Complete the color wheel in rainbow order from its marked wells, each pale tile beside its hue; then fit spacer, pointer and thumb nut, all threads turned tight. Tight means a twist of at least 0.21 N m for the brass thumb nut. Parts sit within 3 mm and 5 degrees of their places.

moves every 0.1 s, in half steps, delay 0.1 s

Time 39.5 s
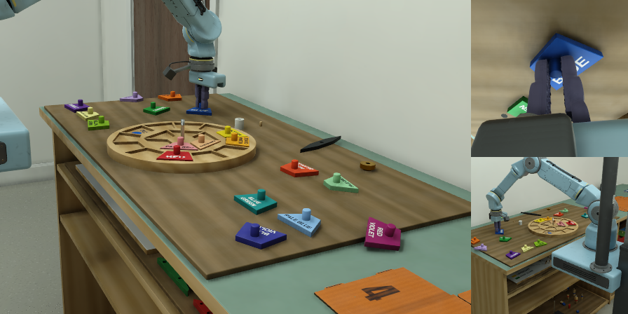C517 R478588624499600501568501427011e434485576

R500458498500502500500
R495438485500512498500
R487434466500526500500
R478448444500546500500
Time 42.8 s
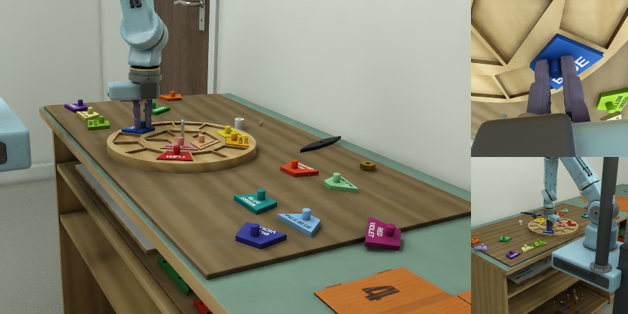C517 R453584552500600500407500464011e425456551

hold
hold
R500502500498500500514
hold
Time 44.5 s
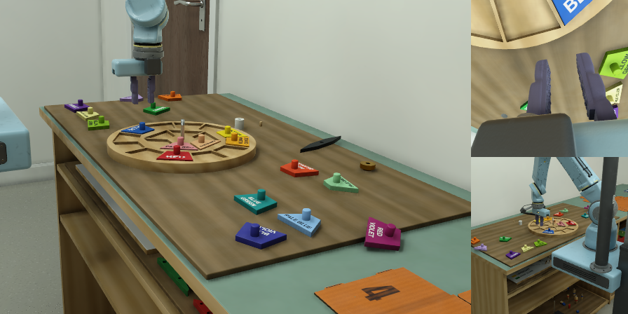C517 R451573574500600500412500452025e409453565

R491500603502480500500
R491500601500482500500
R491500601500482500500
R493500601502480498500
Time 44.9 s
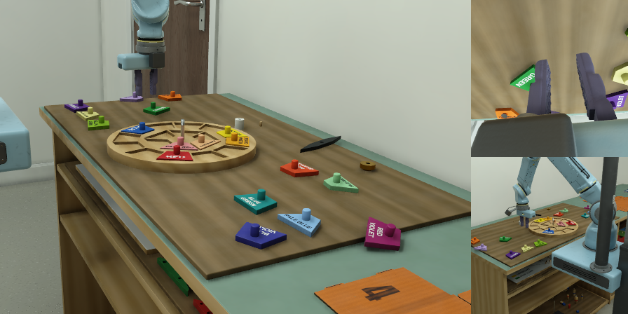C517 R449573597499600500420499440025e404458576

R492502599502480498500
R491512592500482500500
R496526573500486500500
R497534549500492500500
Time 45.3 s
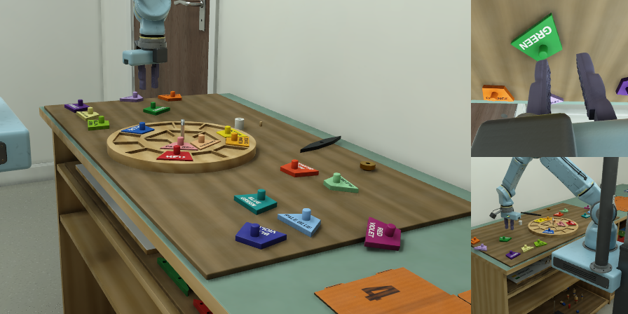C517 R447575617500600500429500429025e402465585

R499532522e513524515
R500522508502498500500
R502510500
hold
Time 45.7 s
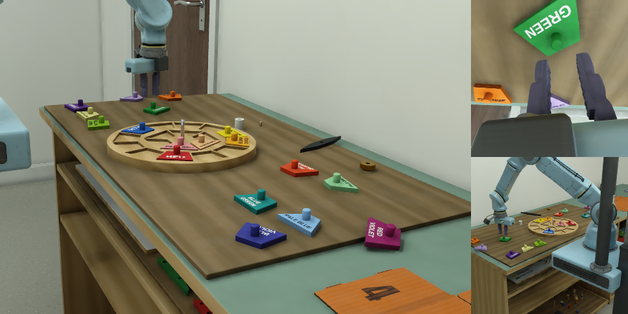C517 R447581622499600501431500427025e405469587

hold
hold
R506514493
R511526488
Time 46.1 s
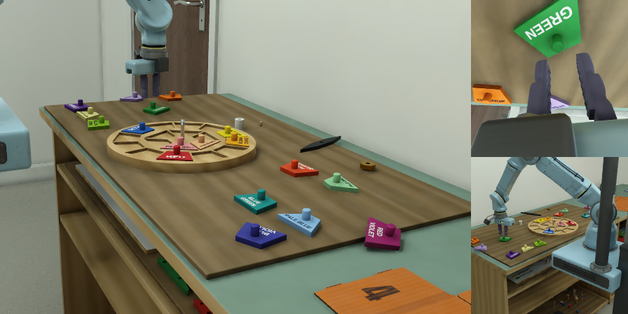C517 R447582621500600501431500427025e405469587

R508528492
R501520496500500500496
R497514497
R498512498500500500477
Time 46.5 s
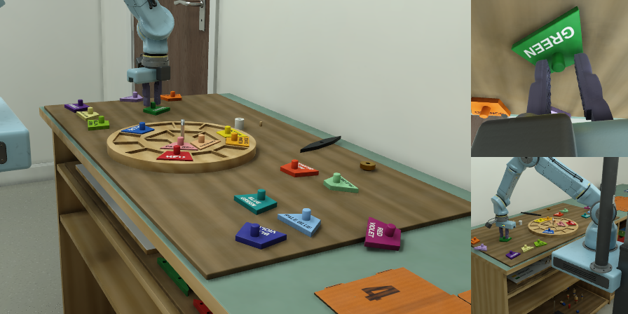C517 R448587620499600501431500427021e407472588

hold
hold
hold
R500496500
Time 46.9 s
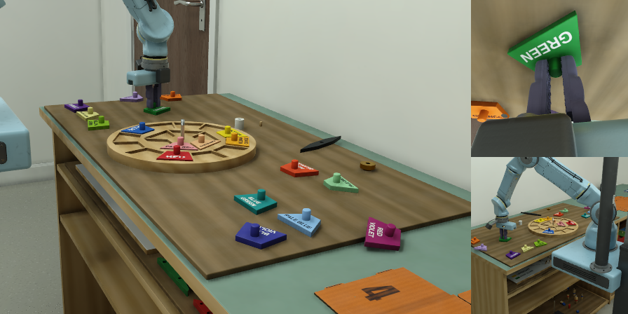C517 R448588620499600501431500427011e408472588

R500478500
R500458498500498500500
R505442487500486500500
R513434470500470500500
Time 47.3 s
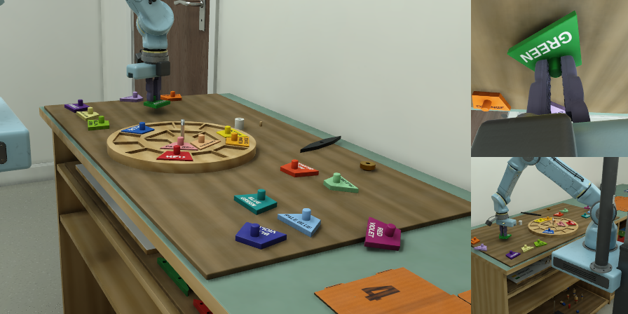C517 R449580619499600501434500424012e406467585

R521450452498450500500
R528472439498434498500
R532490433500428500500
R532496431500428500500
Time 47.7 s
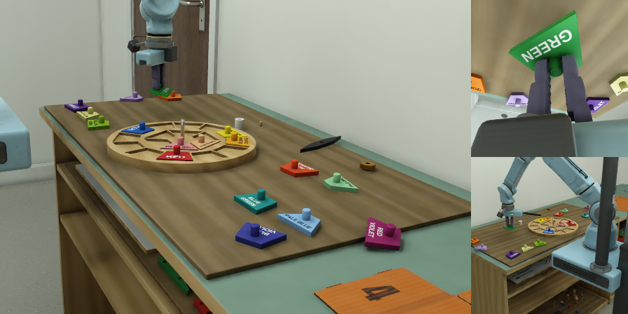C517 R454572606500600501474501404012e412460573

R532500431500428500500
R530500433498428500500
R532500433498428500500
R530500433500428500500
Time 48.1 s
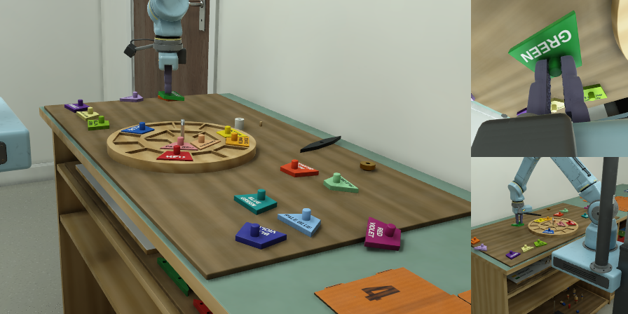C517 R460572594500600500521500402011e419458563

R530500433500428500500
R530500433500428500500
R532500433500428500500
R532502433500428500500
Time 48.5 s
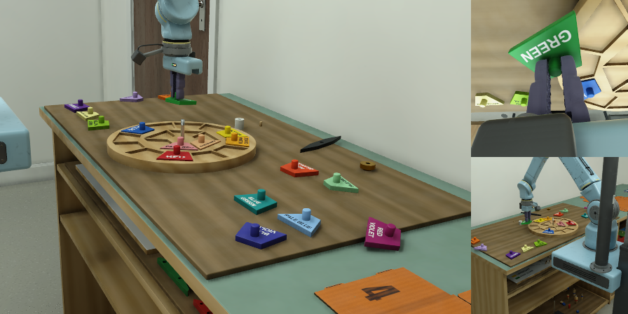C517 R467572579499600500569501427011e427456550

R526508440500436500500
R521514452500448500500
R515520469500466500500
R507524485500484500500
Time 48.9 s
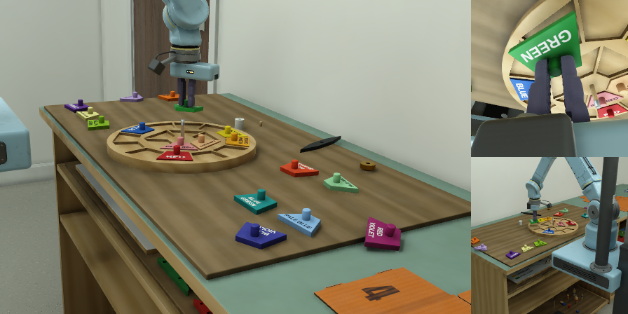C517 R473575567499600501594501465011e434458537

R501518494500494498500
hold
R500500500500500500500
hold
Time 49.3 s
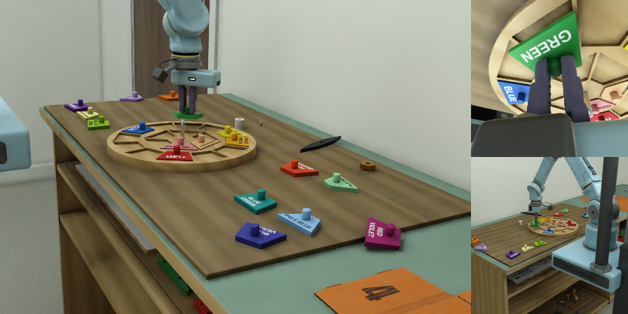C517 R473577566500600501595500468011e436459537

hold
R498506500509500498500
R498512500518502494500
R500514500515502495500
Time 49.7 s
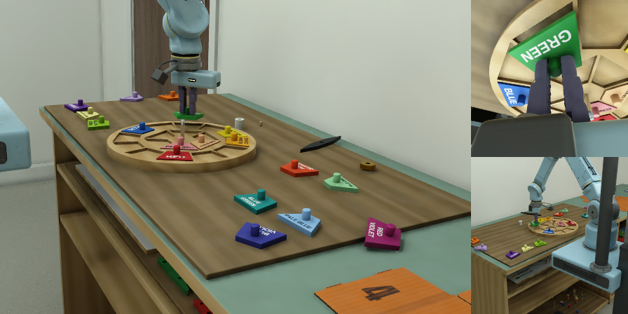C517 R473578566502600507595501468011e437459534

R500516500
R500518502
R500516500
R500514500
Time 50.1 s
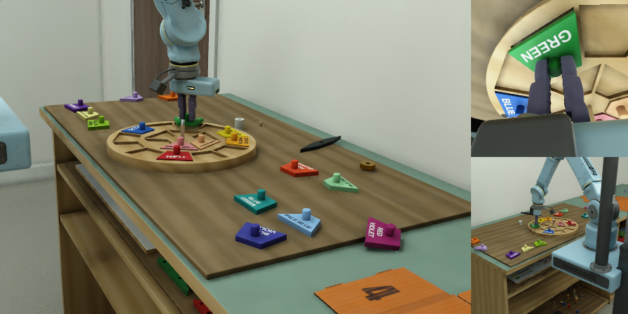C517 R473582566502600510594501467011e439461533

R500514500
R500510500
hold
hold
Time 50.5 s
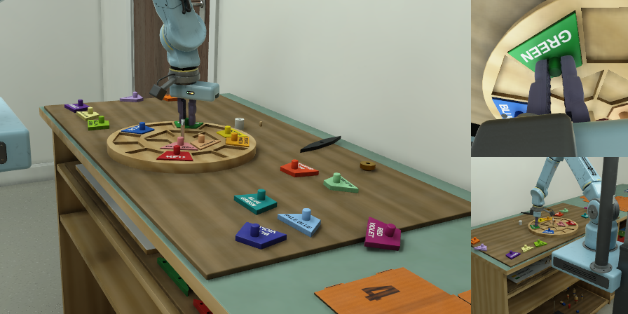C517 R473584566502599510595501467011e440463534

R500500500500500500514
hold
hold
hold
R500486500
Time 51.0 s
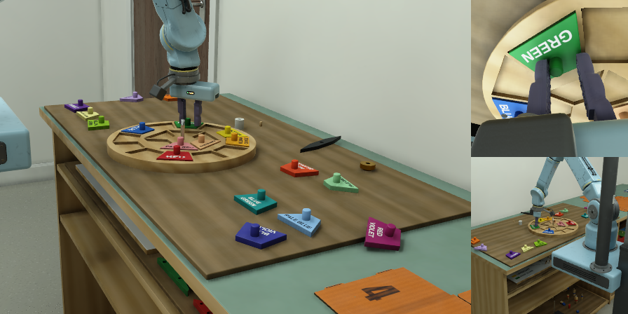C517 R473584566502599510594501467025e440463534

R498458502
R483446511
R459456526498502502500
R440474539498504502500
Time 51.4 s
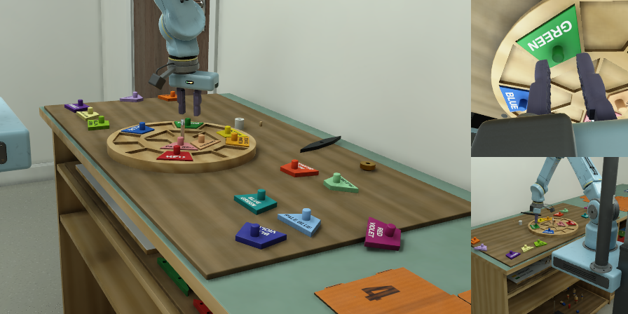C517 R471576568502600510594501467025e433456534

R427488551498506502500
R420496555498506502500
R417500559498504502500
R415500556498506502500
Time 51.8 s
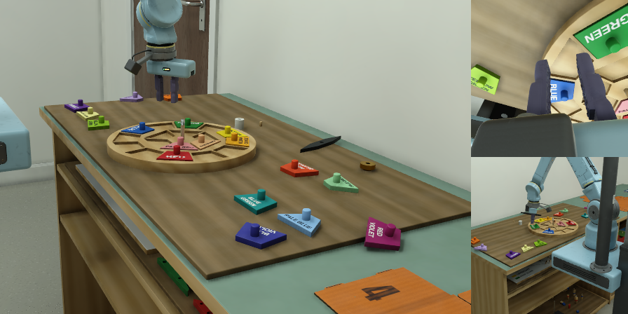C517 R454573579502600507593501463025e424452545

R415500556498506502500
R415500556498506502500
R417500557498506502500
R417500557496506501500
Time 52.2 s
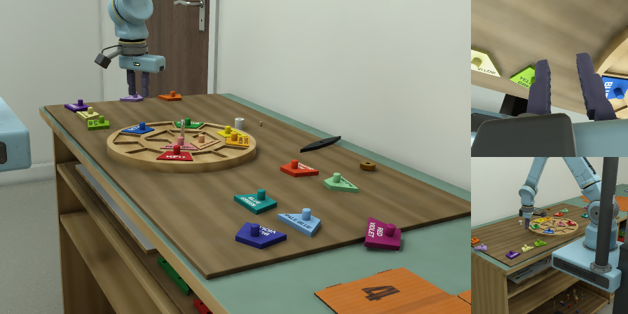C517 R436573591501600506591501459025e413450557

R417500557498504502500
R417500557498504502500
R417500557498506502500
R417502559498506502500
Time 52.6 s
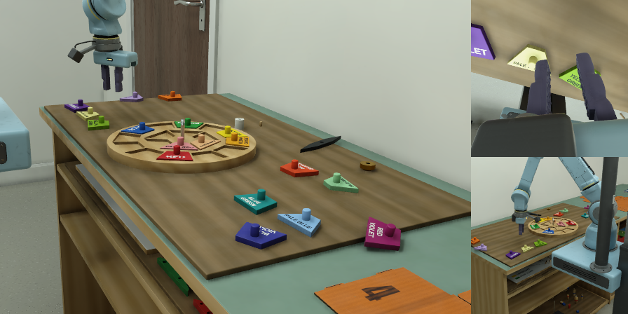C517 R418573603501600503590501456025e400450567

R417502557498506502500
R425512550498504502500
R440526539498504502500
R461534526
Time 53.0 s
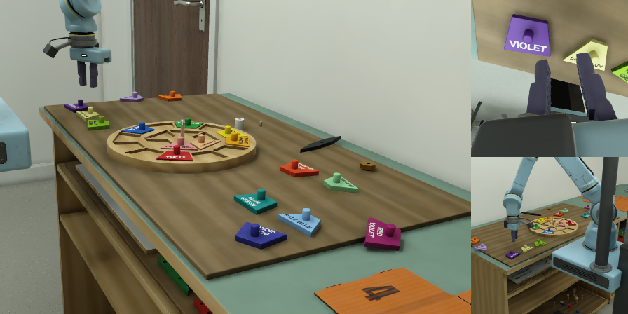C517 R402574613500600501588501452025e392451574

R482532514
R495524505
hold
hold
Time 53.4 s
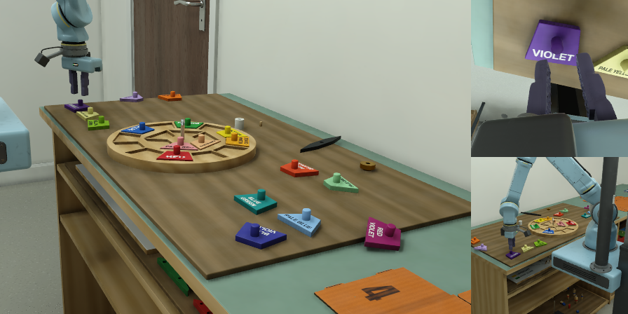C517 R397581617500600500587501451025e389456581

hold
hold
R503512503
R505524507
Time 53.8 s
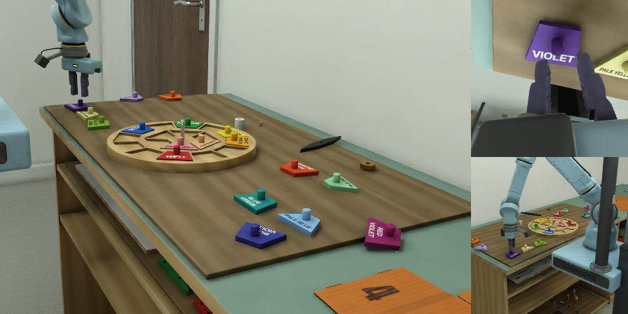C517 R397582617500600501587501451025e390457582

R505528505
R502522500500500500496
R502516498
R502510498
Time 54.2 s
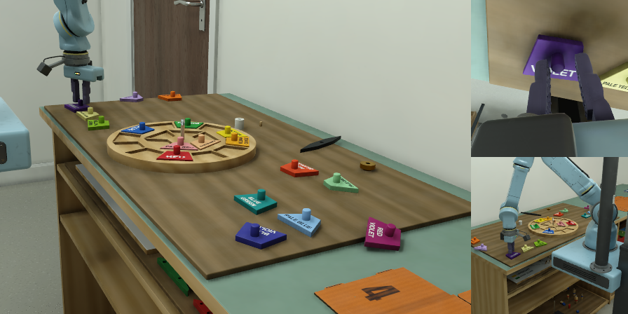C517 R398587617499600500587501451021e391460585

R502504500
hold
R500500500500500500479
hold
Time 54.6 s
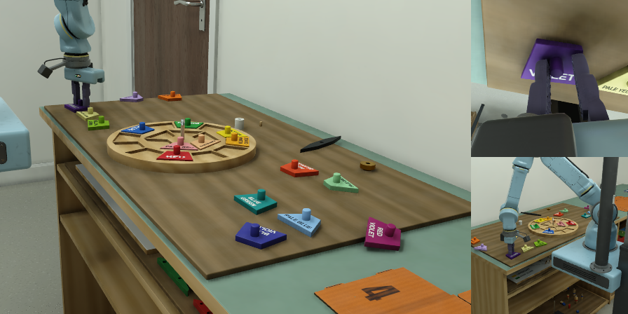C517 R398587617500600500587501451015e391461585

hold
hold
R500496500
R500478500
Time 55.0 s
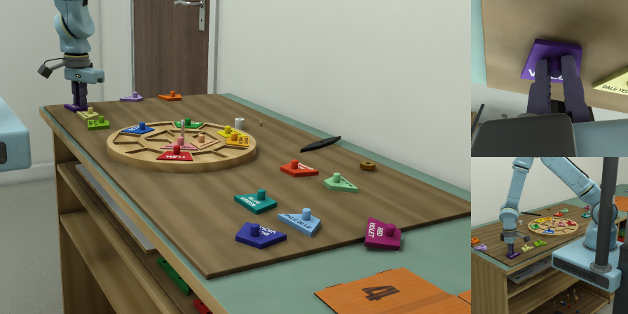C517 R398587617500600500587501451011e391461585

R500458498
R507442485500502500500
R517436469
R533450444500502500500
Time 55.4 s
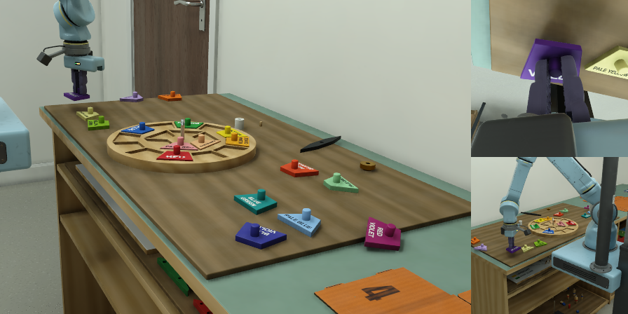C517 R400576614500600501587501450011e390452576

R545472422500504500500
R551490411
R552498407498504500500
R552500407498504500500
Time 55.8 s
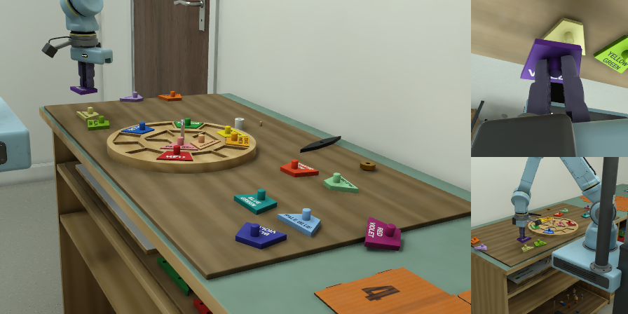C517 R410572596500600501586501448011e397447564

R552500407500504500500
R552500407500504500500
R553500405500506500500
R552500407
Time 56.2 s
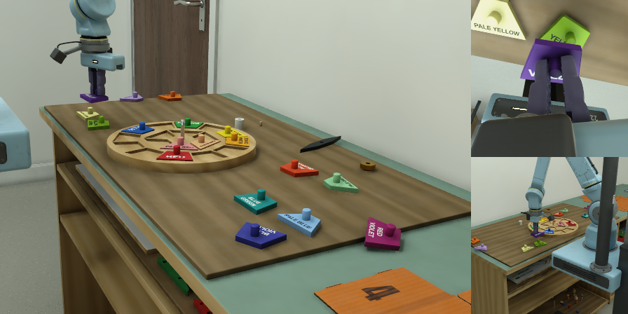C517 R422572576499600501584501445011e406444552

R552500409498504500500
R552500407498504500500
R550500407500504500500
R550500407500504500500
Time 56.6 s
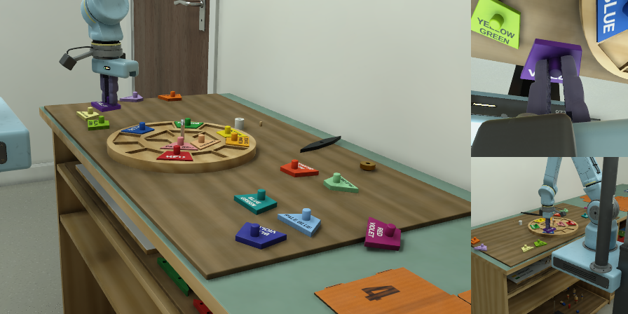C517 R433572556500600501582501443011e414443538

R550500407498506500500
R550500407498506500500
R550502409500504500500
R546508418500504500500
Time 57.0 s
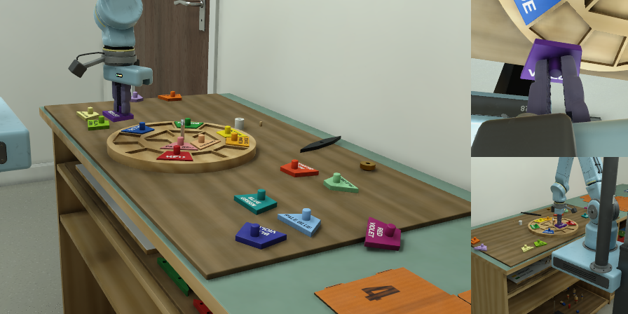C517 R445572536499600501580501440011e420444523

R536514434
R522520460
R510524482
R503516495
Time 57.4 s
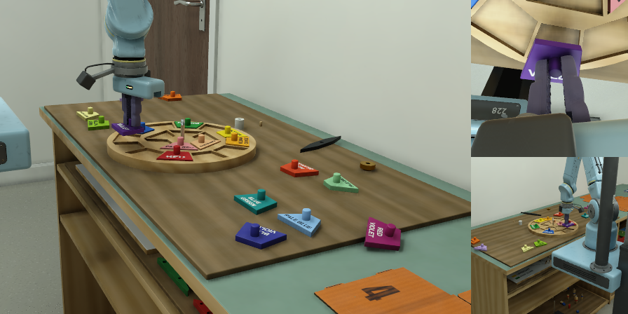C517 R450576526499600501579501439011e425448517

hold
hold
hold
R500512500500502500500
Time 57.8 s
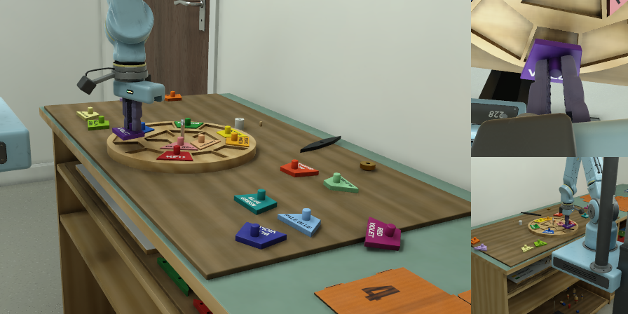C517 R450577526500600500579501439011e426448518

R500522500
R500524500
R500520500
R500518500
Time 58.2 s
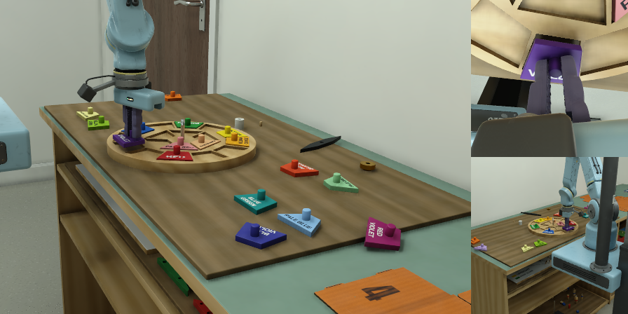C517 R450582526500600500579501438011e430451519

R500518500
R500510500
hold
hold
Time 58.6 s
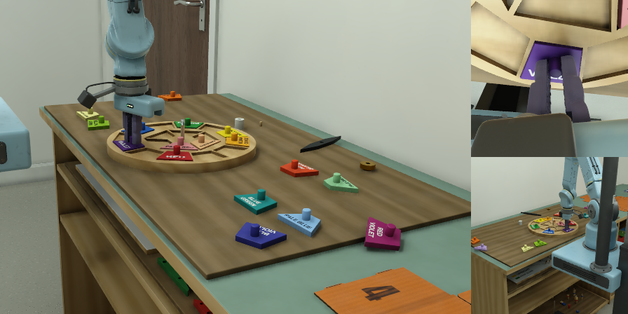C517 R450584526500600500579501438011e432453520

R500500500500500500513
hold
hold
hold
R500496500
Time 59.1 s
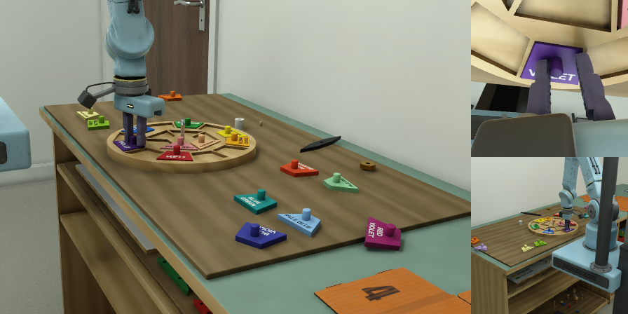C517 R450584526500600500579501438024e432453520

R498472502
R496450507
R492448533500504500500
R489464565500508500500
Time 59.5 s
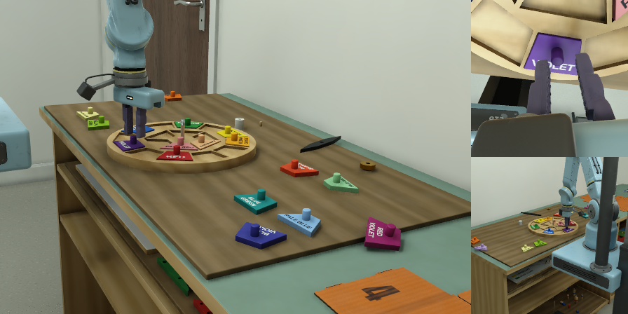C517 R449577527500600500578500438024e424447520

R485482593500510500500
R482494605500510500500
R482500607500510500500
R481500610500510500500
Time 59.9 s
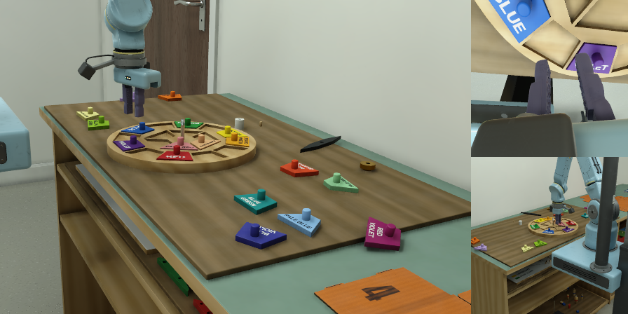C517 R446573547500600500574500432024e420446535

R481500610500510500500
R483500609502510500500
R483500611502512500500
R481500610500512500500
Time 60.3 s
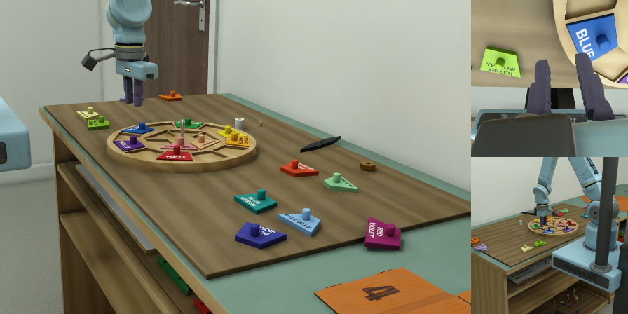C517 R441573571500600500568501427024e415448550

R481500610500510500500
R481500609500510500500
R483500611502510500500
R481500610502512500500
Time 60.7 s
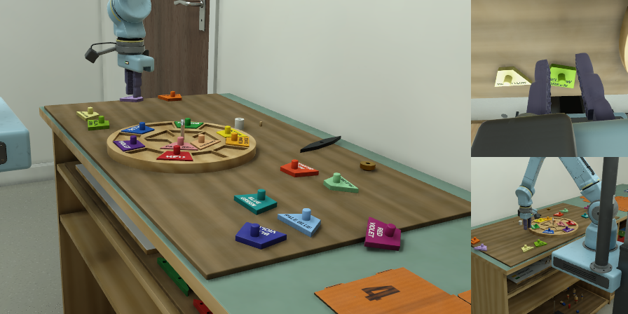C517 R437573595500600500562500421024e410452564

R481500609500512500500
R481500610500510500500
R483500611500510500500
R483500609500512500500
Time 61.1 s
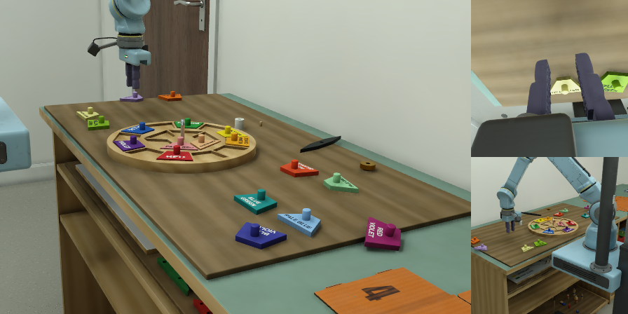C517 R432573619500600500555500417024e404459577

R481500609502512500500
R482504607502510500500
R485516591500508500500
R488530569500506500500
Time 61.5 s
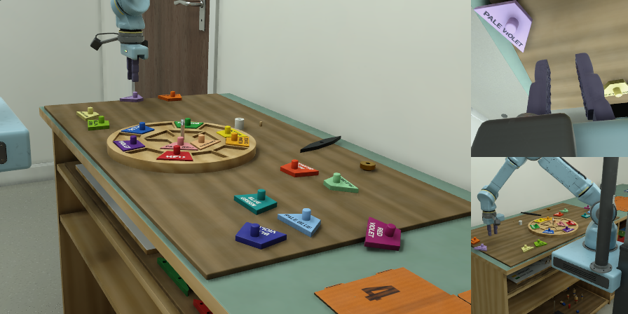C517 R428574642499600500548501412024e400469589

R495534540
R498530516502502498500
R499518504
R500508500500500500500
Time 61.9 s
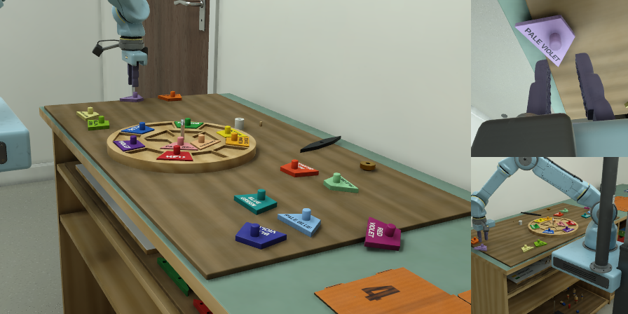C517 R427581650500600501546501411024e400475594

hold
hold
R505510503
R509524506
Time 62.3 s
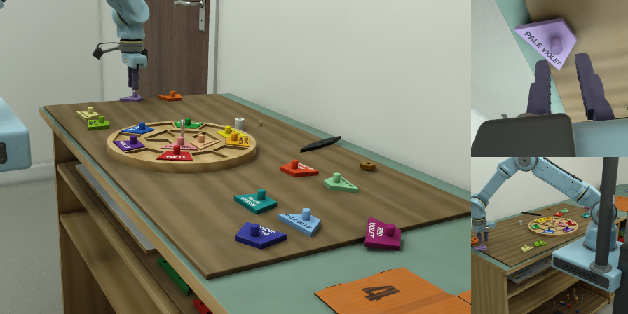C517 R427581649500600500546500411024e400476594

R507528504
R502522498500500500497
R500514498
R500512498
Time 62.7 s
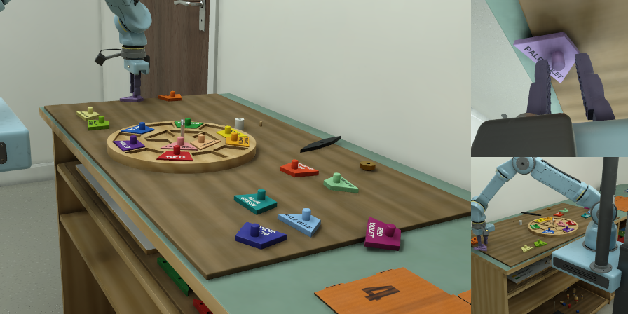C517 R428586650500600500546501411023e402479596

hold
hold
R500500500500500500478
hold
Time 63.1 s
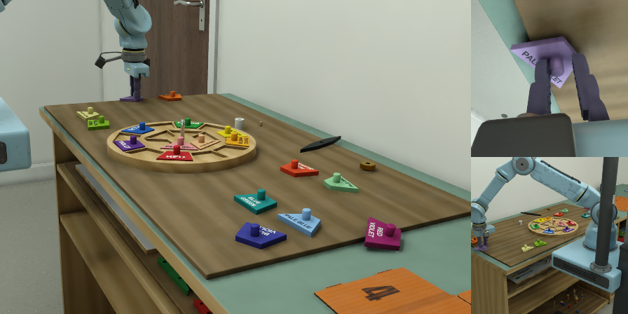C517 R429588650500600500546501411019e402480596

hold
hold
R500496500
R500478500
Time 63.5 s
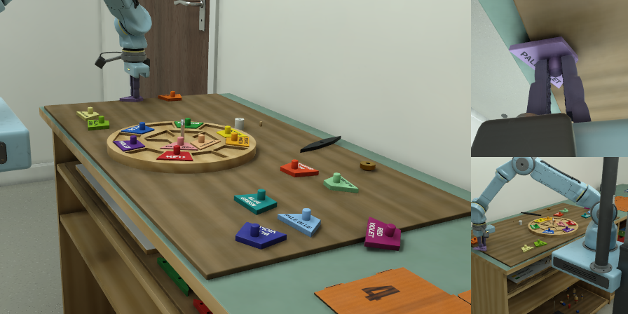C517 R429588650500600500546501411011e402480596

R501458496
R504440482500496500500
R510434465500490500500
R519448435500482500500
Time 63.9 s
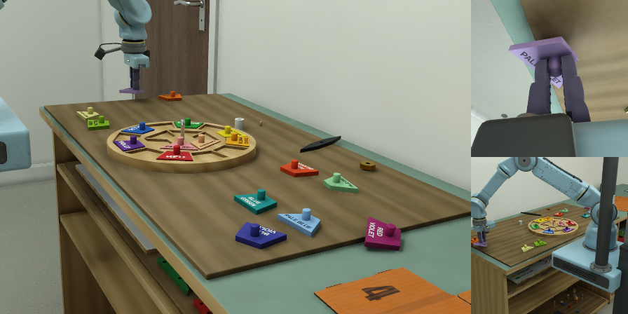C517 R429580648500600500547500412011e401475593

R527472408500474500500
R530490396500472500500
R529496394500472500500
R529500394498472500500
